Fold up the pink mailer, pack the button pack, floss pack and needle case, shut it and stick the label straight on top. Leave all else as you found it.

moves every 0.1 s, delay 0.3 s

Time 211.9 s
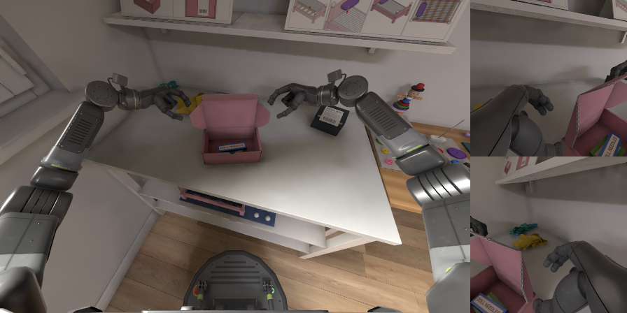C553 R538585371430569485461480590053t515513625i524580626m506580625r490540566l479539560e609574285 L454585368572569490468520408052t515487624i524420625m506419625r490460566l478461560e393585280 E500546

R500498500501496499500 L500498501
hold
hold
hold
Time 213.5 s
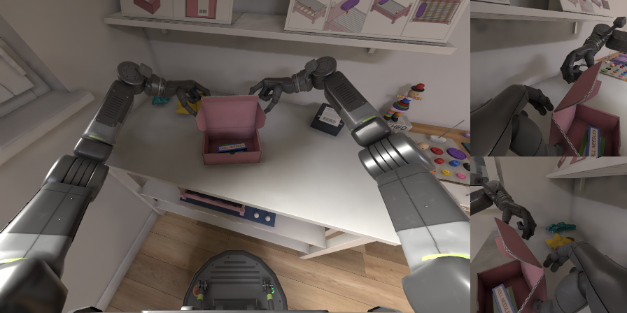C553 R520585372444575466429478567054t514512625i524580626m506580625r490540566l479539560e588569300 L474585369560575472437523426054t514489624i524420625m506419625r490460566l478461560e409580294 E500546

R501508482518499502500t501504500 L502508482518501500500t501496500e481521479
R501508481518500503500t501504500e526520480 L502508482519501499500
R500509483518499503500 L501509483519501499500
R500511484519499503500 L501511484519501500500
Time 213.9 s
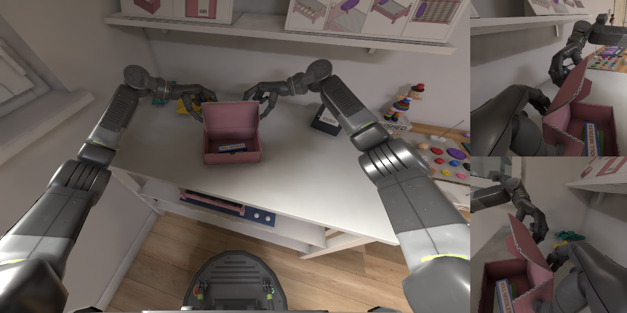C553 R517586367447582476423466554053t515512624i524580626m506580625r490540566l479539560e589572299 L477587364555582482430534437054t515488624i524420625m506419625r490460566l478461560e409583293 E500546

R501513486518499502500 L501512485518501500500t500496501
R501513486518499502500 L500513487518501500500
R501513487518499502500 L500514488518501500500
R502514489518499501500 L500514488518501501500t500497500
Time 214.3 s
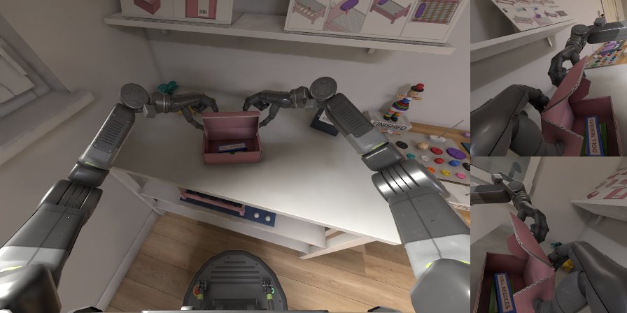C553 R517590361445583497424451542052t515513624i524581626m506580625r490540566l479539560e599580291 L478590359555584504429549450053t515487624i524419625m506419625r490460566l478461560e403591284 E500546

R502515490519500500500t500502501 L499515489519500502500
R502514491518500500500i499498499 L499514490518500502500i500502501
R501510493511500500500 L499510493511500501500
Rt499502500 Lt499498499
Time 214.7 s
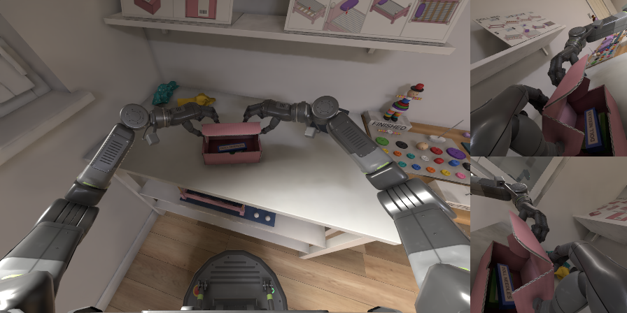C553 R518595358444581518424441527052t516514624i524581626m506580625r490540566l479539560e603588283 L477595355554581524427559465052t516486625i524419625m506419625r490460566l478461560e400598275 E500546

Ri500499500 Lt499499499
hold
Li500503500
Lt500499500i500502499m500499500
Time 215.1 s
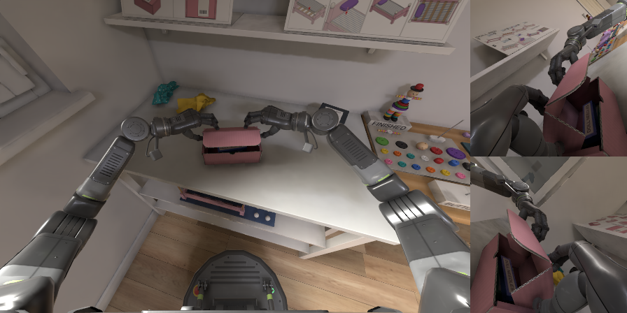C553 R518599356444578529424438519051t515514625i523580625m506580625r490540566l479539560e605593277 L477599354553577535427562473052t515486625i524418626m506419625r490460566l478461560e399603269 E500546

R501497502t500501500e501497502 L499497502t500506500i500496499m500493500
R502493506i501499501e500494505 L498493506t500513500i500488499m500488500
R503489510 L496489510t500520500i500485500m500485501
R503487512t500500499 L495487511t500517499i500483500m500484500
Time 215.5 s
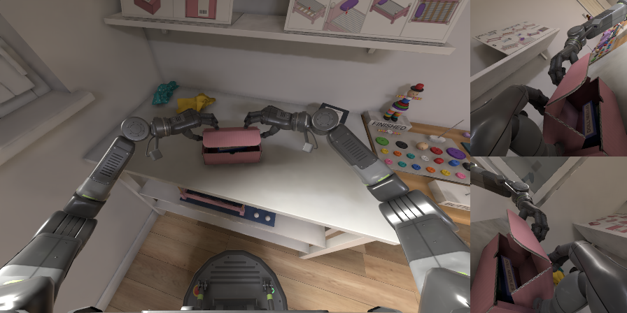C553 R518599356444578528424438519052t515514625i523580625m506580625r490540566l479539560e605593277 L477599354553577534427562473054t515487624i524419626m506419625r490460566l478461560e399603269 E500546

R504484514t500499500 L495485513t500511499i500491500m500488500
R503482516 L495485516i500496500
R503481513499502499500t500499500 L497488515499499504500i500498500m500498500
R502480507497504498500 L500493511496499510500
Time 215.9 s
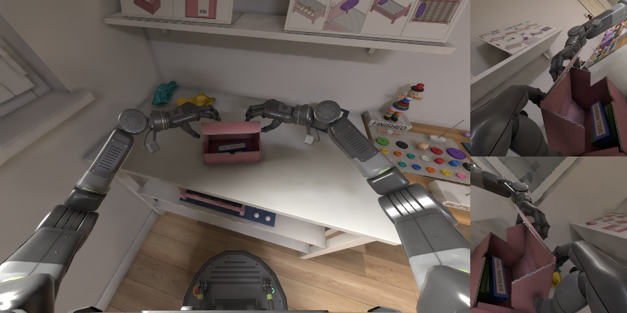C553 R520594361444578528424438519051t515515624i524580626m506580625r490540566l479539560e604590280 L475595358553577534427562473094t515508624i524398625m506399625r490460566l478461560e399601272 E500546

R502480500495506496500i500501500 L503498507493499514500
R502480497494507495500 L504501506492498516500
R502480496493508495500 L504502505492498517500t500499500
R501481496493508496500 L504502506492498518500
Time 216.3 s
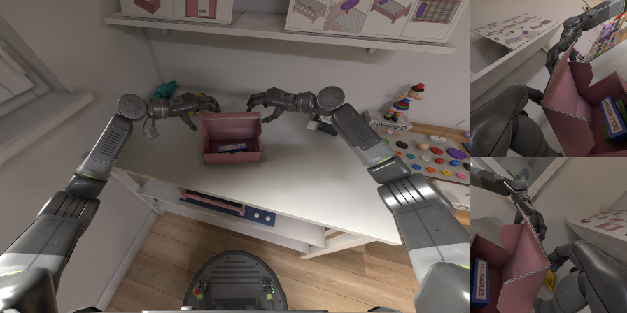C553 R521586365447580527423441525052t515514624i524580626m506580625r490540566l479539560e604583285 L474592364543585530420552469096t515511623i524398625m506396625r490460566l478461560e401593281 E500546

R501481497493507496500 L504502506492498518500
R501481497493507495500 L505502506492498517500
R501480497494507495500e504476506 L505502506492499517500
R501480496494508495500e502477506 L504502505492499517500
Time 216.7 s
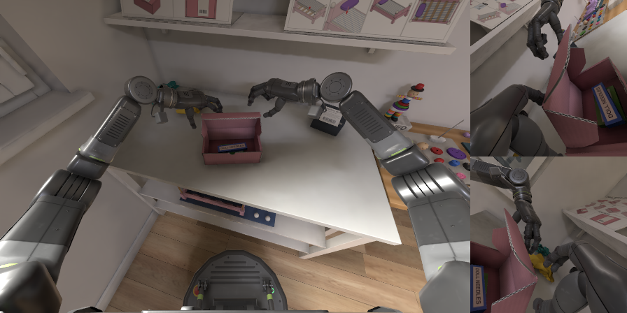C553 R522580364455586525423448538052t515514624i524580626m506580625r490540566l479539560e606577286 L475593366523595522412530463096t515510623i524398626m506396625r490460566l478461560e403586288 E500546

R500480495494508496500e501481505 L504503505492498516500
R497482493496509497500 L504503504493498514500
R492486489500511498500 L504506503495498510500
R486489483505514500500 L504507502498498505500
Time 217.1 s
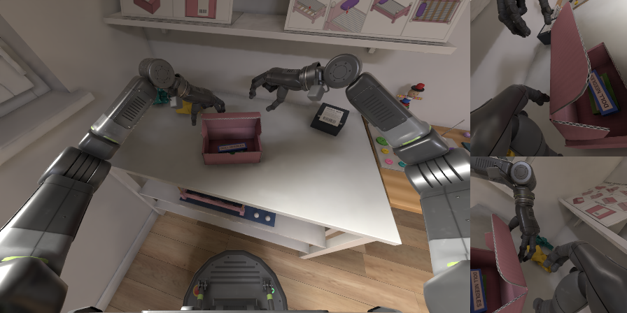C553 R522572363463591521425458550052t515514624i524580626m506580625r490540566l479539560e608568288 L476595368499599510409503459096t515510623i524398626m506396625r490460566l478461560e411576296 E500546

R482491479509516501500 L504509500500498501500
R480491478510516502500 L503510500500497500500
R479491479510516502500 L503510500
R480492480510516502500 L504510501500498499500
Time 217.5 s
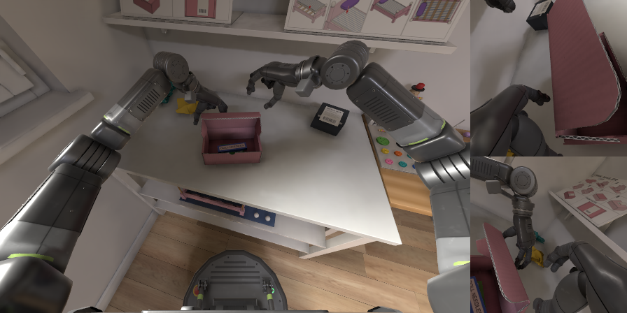C553 R519567358469591529434458562052t515514624i524580626m506580625r490540566l479539560e609563288 L477598369487599504411489456096t515510623i524398626m506396625r490460566l478461560e417572301 E500546

R478494481510517503500 L503510500
R475497483510517503500 L502510499
R473499484511516503500 L501511498501501500500
R473499485511516502500e457512520 L501511498
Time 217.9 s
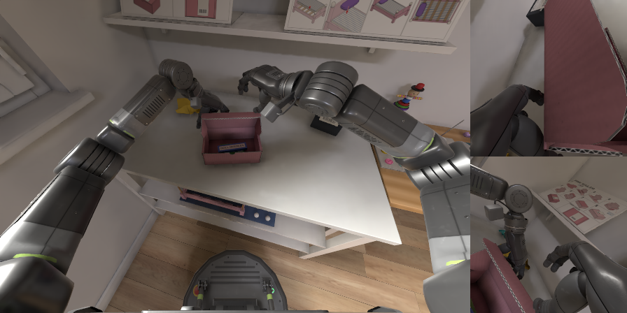C553 R511564350476584548450447568052t515514624i524580626m506580625r490540566l479539560e607565290 L479602370487599503412490454096t515510623i524398625m506396625r490460566l478461560e418574301 E500546

R480499488508512502500e466507515 L501508498500501500500t501500500
R490498494504506501500 L501503499
R499499498
hold
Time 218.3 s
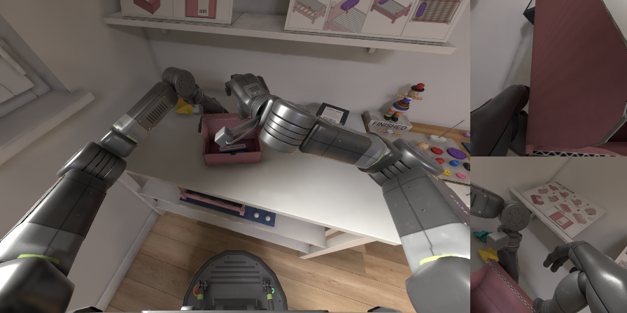C553 R501564345485575564468435569052t515513624i524580626m506580625r490540566l479539560e592572298 L480607370487599504412490454096t514510623i524398625m506396625r490460566l478461560e419576300 E500546

hold
hold
R500500501 L500499499
R501502513 L503501497501503500500
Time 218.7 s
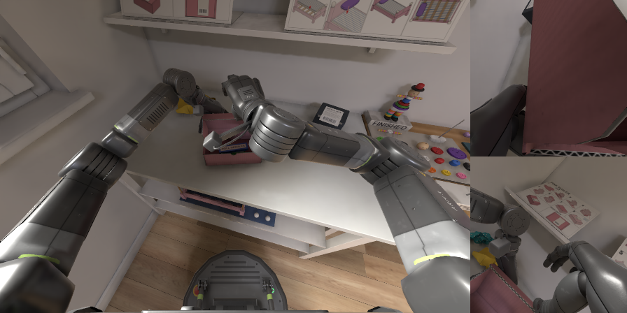C553 R499563344487574566471433569052t515513624i524580626m506580625r490540566l479539560e587572299 L480608370487599503411490455096t515511623i524398625m506396625r490460566l478461560e419577300 E500546

R503506523 L505502495501505501500t501500499
R503511517 L505501496t501498500
R502515504 Lt501496500
R501516495 Lt501495501
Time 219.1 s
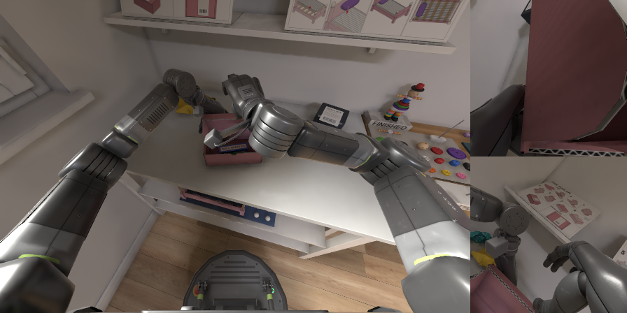C553 R500564348487574566471433569052t515513624i524580626m506580625r490540566l479539560e588572299 L480608369487599504410490457096t515510623i524398625m506396625r490460566l478461560e419577300 E500546

R500516493e503508495
R500516493t500498500e503507496 L500499499t500498501
R500516494e502509495
R500518495t501497501e502511494 Lt500501501
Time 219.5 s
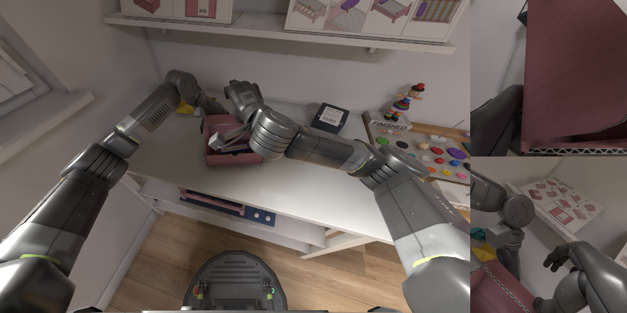C553 R500570350487574566471433569050t515515624i524580626m506580625r490540566l479539560e589576297 L481608369487599504410490459095t516506623i524398625m506396625r490460566l478461560e419577300 E500546

R500517498t501497501e502510494 Lt499504500
R500518499t501497500e502511494 Lt499504499
R500518500t501498500e502510494
R501518500501501500500e502510494 Lt500502500i501497499
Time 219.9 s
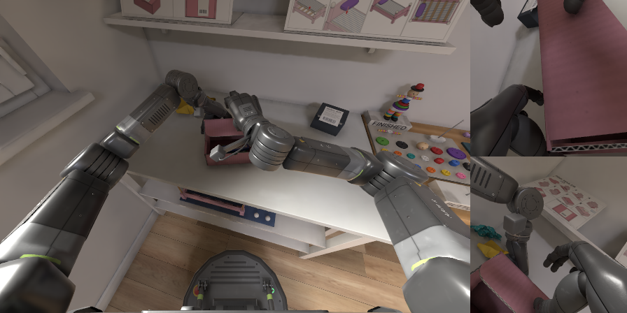C553 R500577348486574566471433569052t514514624i524580626m506580625r490540566l479539560e590579296 L481609369486599505410490458095t516507624i523398625m506396625r490460566l478461560e419577300 E500546

R501519500
R500519500t501500500
R500517500
R500511500t501501500
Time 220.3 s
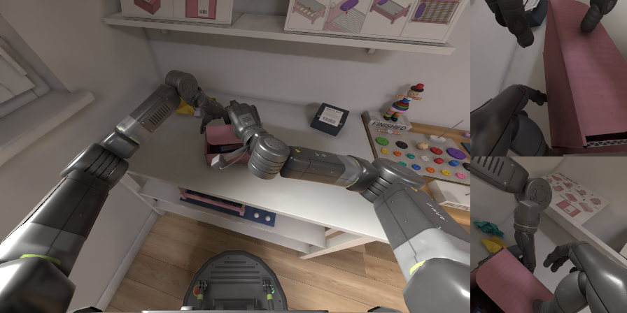C553 R500584348487574566471433569054t515512624i524580626m506580625r490540566l479539560e591583294 L481609369486599505410490458096t515510623i523397625m506396625r490460566l478461560e420577300 E500546

hold
R501501501t501502500 Li502497499
hold
Li503498499
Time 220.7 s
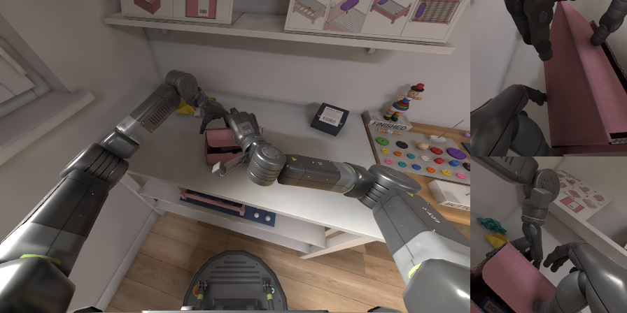C553 R500590347487574566471433569054t515512624i524580626m506580625r490540566l479539560e591587291 L481609369486599505410490458096t515511623i523396625m506396625r490460566l478461560e420577300 E500546

Rt501502500
R501502500500499500500
R502507499500498500500
R503512498500497500500
R503513498t499501501 L500499498500501500500
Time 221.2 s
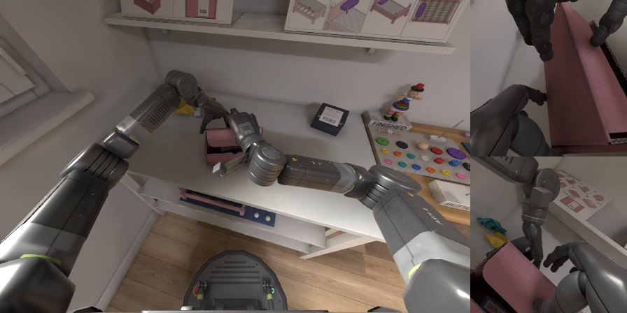C553 R500590347487574566471433569053t515512624i524580626m506580625r490540566l479539560e592587291 L481609369487599505410490458096t515511623i523396625m506396625r490460566l478461560e420577300 E500546

R503512497501499500500
R502512496501499500500e505504495
R501512496
R501511496i499499499
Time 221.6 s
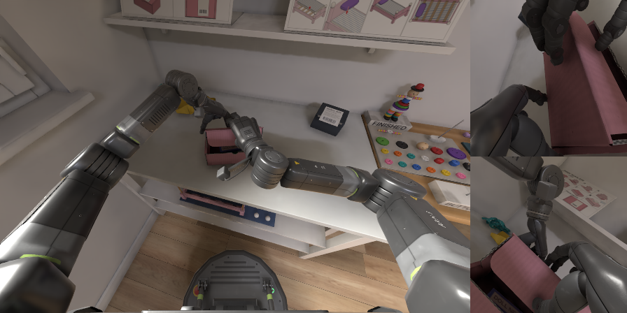C553 R501594346485574565469434568052t516514624i524580626m506580625r490540566l479539560e594589289 L481608369487599505410490458096t515511623i523397625m506396625r490460566l478461560e419577300 E500546

R501509496497500499500i499498499 L499497499
R502507496490500495500t498500499 L499492499i503496498
R503504497485500493500i500497500 L498486499e498491502
R503503497483501492500t498501499i500496500 L497482500e497489502
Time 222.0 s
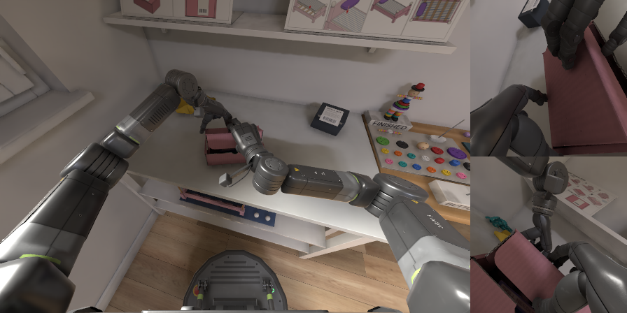C553 R502598345484574566468433567052t516514625i524582626m506580625r490540566l479539560e595590287 L481608369487599505410490458096t515511623i524397625m506396625r490460566l478461560e419577300 E500546

R502505496483500492500t500503500i500497501m500498500l500500499 L494480499
R501506496483500492500t501499500i499496500m501500500 L491478498i499498499
R502506495483499494500 L483476496i498498499
R503507493483498499500i499496500 L470477491i498498499
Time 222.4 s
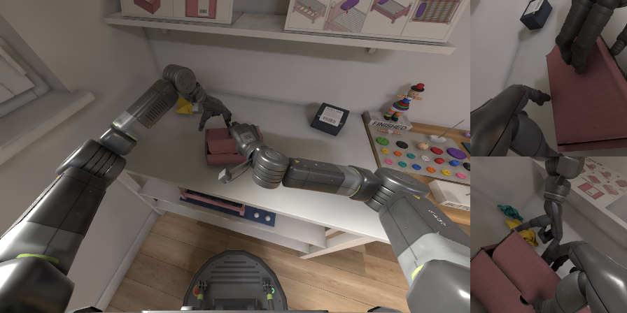C553 R503601343490585552464448578053t514514624i524583625m506581625r490540566l479539560e594586290 L480604369487599505410490459096t515511623i526397625m506396625r490460566l478461560e419574301 E500546

R502506493486498502500i500495500e505494500 L466482488499497498500i499497499
R501503495492498502500m499499500 L472488487497491495500
R500501498496499501500i500496500 L480493487495486493500
R500502499497500500500 L483495488495485493500
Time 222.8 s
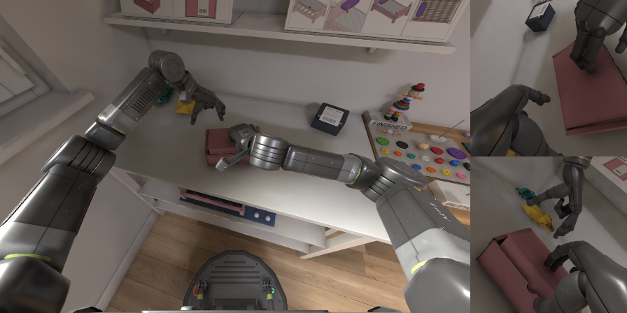C553 R503604340496595530460471587053t515513624i523582625m507581625r490540566l479539559e592582293 L473595367487599505409490459096t515511623i524399626m506396625r490460566l478461560e414571300 E500546

R500501499497500500500 L484495488495485493500
R501501499 L483495488495485492500
R501501498498499500500m501500500 L483495487495485492500
R501502498498499500500 L483495487495485492500
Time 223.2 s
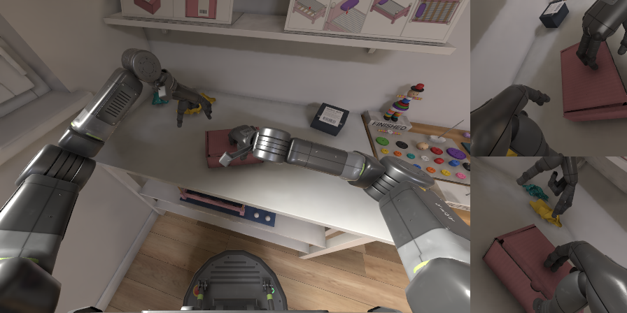C553 R504606339494597521459478588052t515513624i523580625m506580625r490540566l479539559e593581293 L464592362495600498417495445096t515511623i523398626m506396625r490460566l478461560e404573294 E500546

R500501499497500501500 L483495487495485493500
R500501499497500501500 L483495488495485493500
R500501499 L485494486495486492500
R501502499 L489495481495487491500
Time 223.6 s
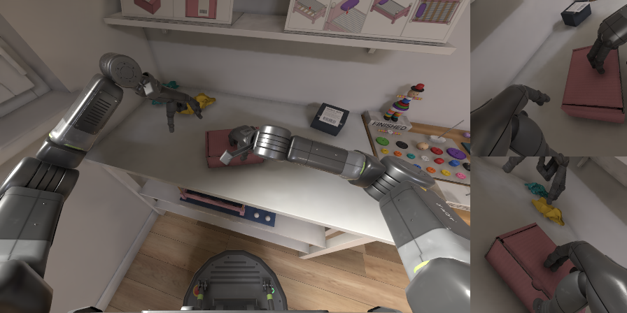C553 R504606339493598518458480589052t515513624i523580625m506581625r490540566l479539559e594581293 L457590357508599492430499428096t515511623i523398626m506396625r490460566l478461560e396575288 E500546

R501502499i501499500 L492495478495488490500
R501502499m500499500 L493495478495488490500e480501476
R500503499 L494495478496488490500
R500503499i500501500 L494495478496488491500
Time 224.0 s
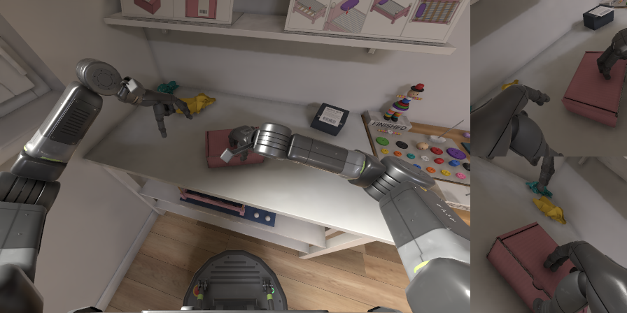C553 R504607339492598516458482589052t515513624i523579625m507581625r490540566l479539559e594581293 L451588351521597487447501415096t515511623i523398625m506396625r490460566l478461560e389577280 E500546

R500503499i500501500 L494496478495489491500
L493496478495489490500
R501502499i500501500 L495496482496491492500
Rm500499501 L498497491498495496500
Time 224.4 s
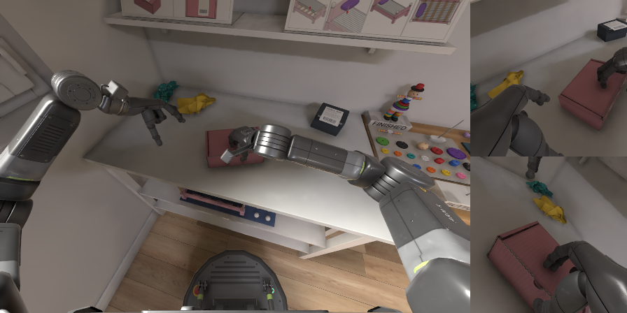C553 R504608339492598516458482589052t515513624i524578625m507581625r490540566l479539559e594582293 L449586342537592487462502407096t515511623i523398625m506396625r490460566l478461560e380577269 E500546

hold
hold
hold
L501499499
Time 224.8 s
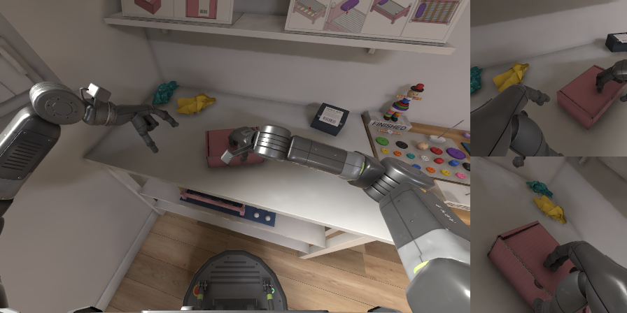C553 R504608339492598516458482589052t515513624i524580625m506581625r490540566l479539559e594582293 L447585336548587488475500403096t515511623i523398625m506396625r490460566l478461560e375576261 E500546

hold
hold
Rm499499501 L502498498
hold
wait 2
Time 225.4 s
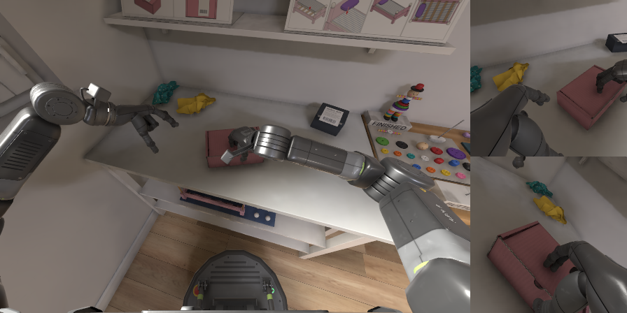C553 R504608339492598516458482589052t515513624i524580625m506580625r490540566l479539559e594582293 L447585336548587487475500403096t515511623i523398625m506396625r490460566l478461560e375576261 E500546

R506483499502502500500t500506500i500494500m500494500
R512467500504504501500t500511500i500489500m501488500
R526469504508509501500t500512500i500488500m501487499
R541485508509514500500t500510500i499494500m500494500e524493488
R549493511510517499500t500502500i499496500m500496500e528496483
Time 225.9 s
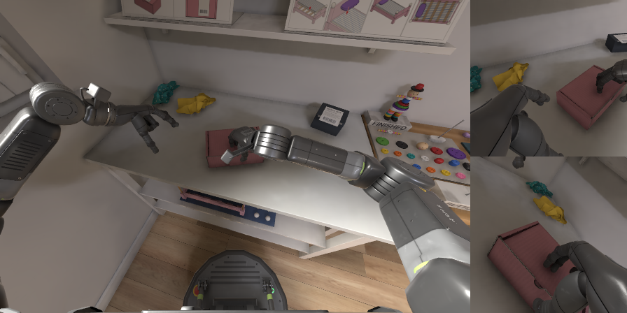C553 R505604339492598518460480589045t515516624i524576625m506577626r490540566l479539559e595579293 L447585336548587487475500403096t515511623i523398625m506396625r490460566l478461560e375576260 E500546

R550495512510517499500t500503500e525498482
R549496512510517499500i500497499m500498499e523500481
R548496512510517499500t501509498i500494499m500495498r500500498l500501498e521500481
R548494512510517499500t500501500i500499500m500499500r499500500l500500501e519499482
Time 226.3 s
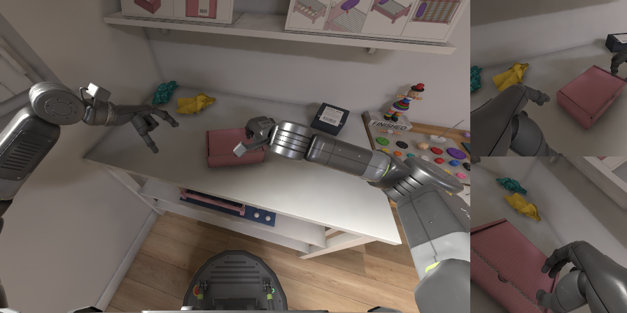C553 R519597342496595530475470592026t515526624i523567626m506567626r490540566l479539559e603578289 L447585335548587487475500403096t515511623i523398625m506396625r490460566l478461560e375576260 E500546

R549495512510517499500i500502501m500501501l500500501e517500483
R549496512510517499500r500500501e516500483
R548496513510517499500e513499485
R548495513510517499500e511499486
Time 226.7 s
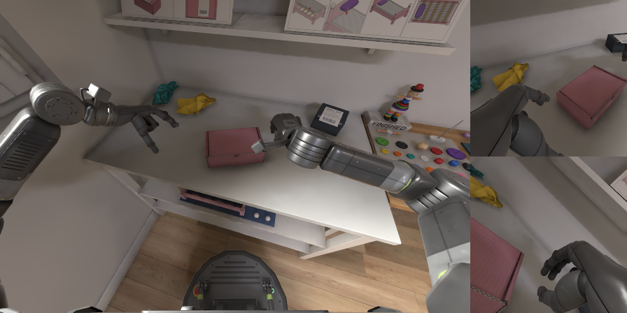C553 R539596348506590543497457590016t516532623i523562625m506563624r490540565l479539559e612578281 L447585336548587487475500403096t515511623i523398625m506396625r490460566l478461560e375576260 E500546

R548496512510517499500e510499488
R548496512510517499500e508500489
R547496513510517499500e506500492
R548495513510518499500e504500494
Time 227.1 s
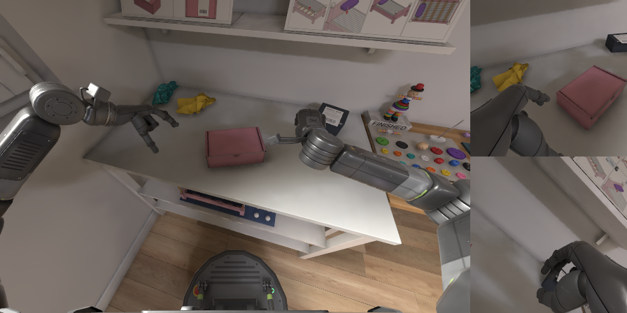C553 R560594354519583552517445582022t515529624i523565626m506565625r490540566l479539560e618577274 L447585336548587487474500403096t515511623i523398625m506396625r490460566l478461560e375576260 E500546

R544496512509516499500e502501496
R529497507506510499500e501500497
hold
hold
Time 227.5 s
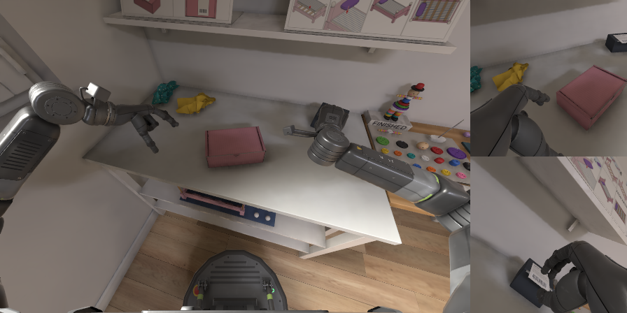C553 R580592360533575557535434567022t515528624i523565626m506565625r490540566l479539560e621577270 L447585336548587487475500403096t515511623i523398625m506396625r490460566l478461560e375576260 E500546

R499499499
hold
R503507504503501498500
R508523511509501494500
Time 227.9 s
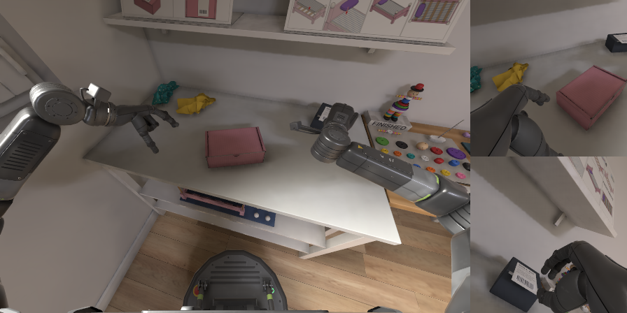C553 R587592362539572558540431560022t515528624i523565626m506565625r490540566l479539560e621577270 L447585336548587487474500403096t515511623i523398625m506396625r490460566l478461560e375576261 E500546

R512535517513500491500
R514537519514500491500
R513528518511500493500
R512514516e494505505
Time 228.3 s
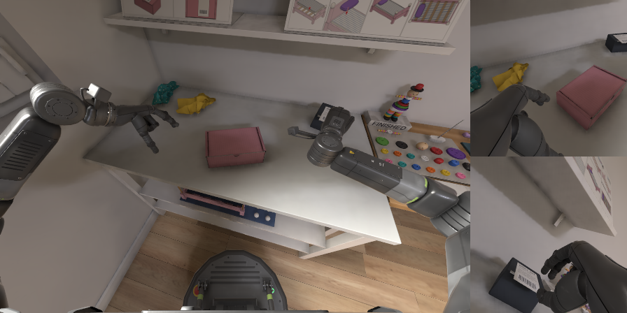C553 R591600367544563564535422552022t515528624i523565626m506565625r490540566l479539560e619582269 L447585336548587487475500403096t515511623i523398625m506396625r490460566l478461560e375576261 E500546

R512503516e497497506
R512500516
R509500512
hold
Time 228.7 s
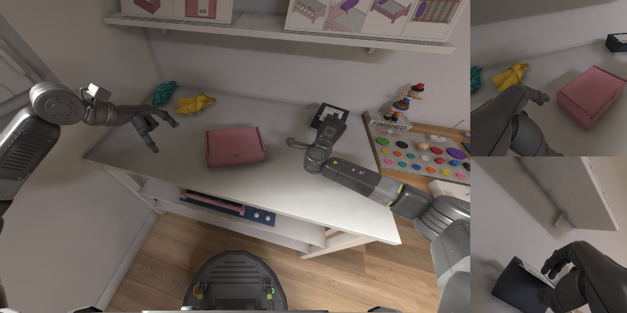C553 R595607373548553570530415544022t515528624i523565626m506565625r490540566l479539560e616586270 L447585335548587487475500403096t515511623i523398625m506396625r490460566l478461560e375576260 E500546

hold
R500499499
hold
Rt500503500i500496500m500497500 Lt500493501i500501500m500503500
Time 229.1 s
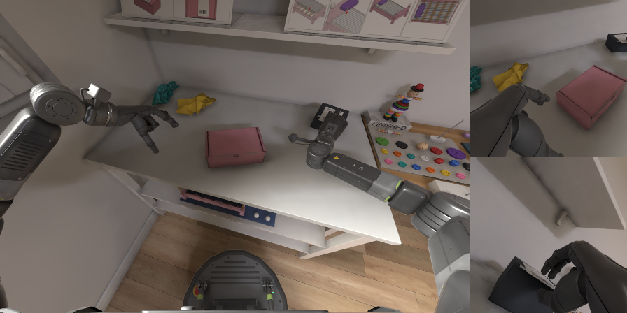C553 R598607378548553570530415544022t515528624i523565626m506565625r490540566l479539560e615585272 L447585336548587487475500403096t515511623i523398625m506396625r490460566l478461560e375576260 E500546

Rt500505500i500494500m500495500 Lt500488501i500507500m500508500
Rt500505500i500494500m500495500 Lt500486501i500509500m500512500
Rt500504500i500493500m500495500 Lt500488500i500507499m500512500
Rt500504500i500493500m500495500 Lt500488500i500508499m500512500
Rt500504500i500493499m500495500 Lt500487500i500510500m500512500
Rt500504500i500494499m500494500 Lt500488500i500511500m500512500
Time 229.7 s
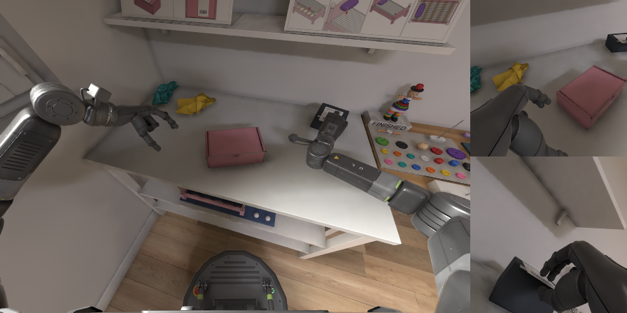C553 R598608378548553570530415544013t515533624i523560626m506561625r490540566l479539560e616585272 L447585336548587487475500403079t515499625i523406626m506404625r490460566l478461560e375576260 E500546

Rt500504500i500498499m500494500 Lt500490500i500511500m500512500
Rt500506499m500499499 Lt500492500i500511500m500511500
Rt500505498i499496499m500497498 Lt500498500i500507500m500505500
Rt500509497i499494499m499495497r500500498l500500498 Lt500497500i500506500m500503500
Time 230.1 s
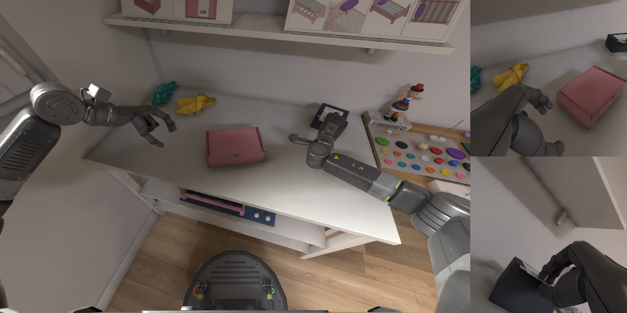C553 R598607378548553570530415544003t515536625i524554626m506555626r490540566l479539560e616585272 L447585336548587487474500403050t515484625i523417626m506420625r490460566l478461560e375576260 E500546

Ri498494498m499493497r500500497 Lt500498499i500502499m500502499
R500499499t501509497r500500497l501500497 Lt500492498i500504499m500505499r500500498l501500498
Rt501511497r500500497 Lt500499500i500501500m500501500r500500501l501500500
Rt501511496i499494498r500500497l501501498 Lt500495500i500503500m500502500r500500499l500500499
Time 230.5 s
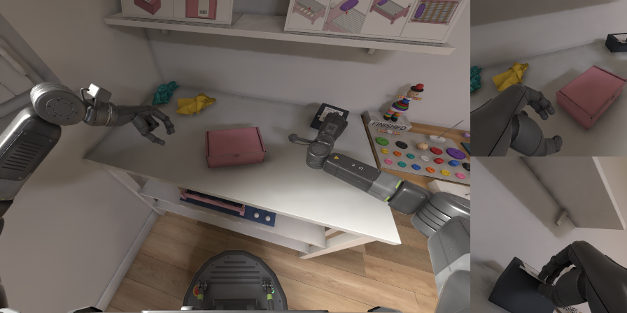C553 R598607378548553570530415544002t515537625i524553626m507554626r490540566l478539559e616585272 L447585336548587487474500403034t515477625i523428626m506429625r490460566l478461560e375576261 E500546

Rt501512496m500493497l500501498 Lt500503501i501500501m500498501r500500501l500500501
Ri499493497r500501498l500501498
Rt501513496i498492497m499492496r500501498l500501498 Li500499500
Rt501514495m499491496r500501498l500501498
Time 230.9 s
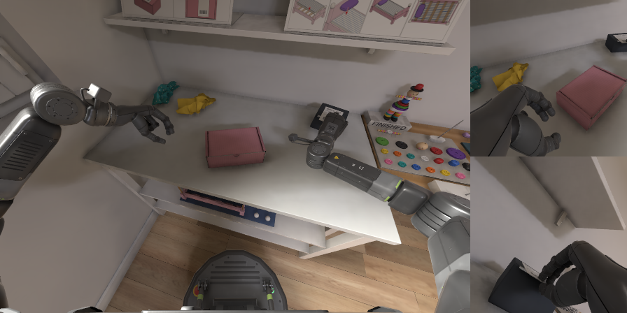C553 R598607378548553570530415544000t515538624i524553626m506554626r490540562l479539556e616585272 L447585336548587487474500403026t515473624i523431625m506432625r490460566l479461559e375576261 E500546

Rt501515494m499491495r500501498l500501498
Rt502516494i497491496m499490495r500501498
hold
R500500499r499501498l500500499
